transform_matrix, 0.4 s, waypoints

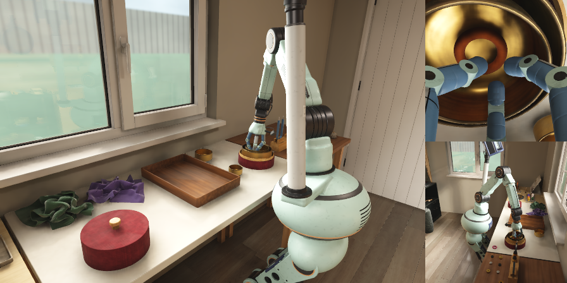R 350 -218 78, 5 12 -99, 44 89 13, 20, tips 0 -18 147, 15 9 146, -15 9 146. Base. Camera -409 924 586, 64 -69 -33, -73 -69 2
matrix: -0.894 0.444 0.053 0.350 0.447 0.887 0.116 -0.218 0.004 0.127 -0.992 0.078; gripper: 0.020; thumb: 0.000 -0.018 0.147; index: 0.015 0.009 0.146; middle: -0.015 0.009 0.146
base: 0.000 0.000 0.000

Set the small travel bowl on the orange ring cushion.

matrix: -0.886 0.460 0.052 0.359 0.463 0.880 0.105 -0.211 0.002 0.117 -0.993 0.124; gripper: 0.033; thumb: 0.000 -0.026 0.147; index: 0.023 0.013 0.146; middle: -0.023 0.013 0.146
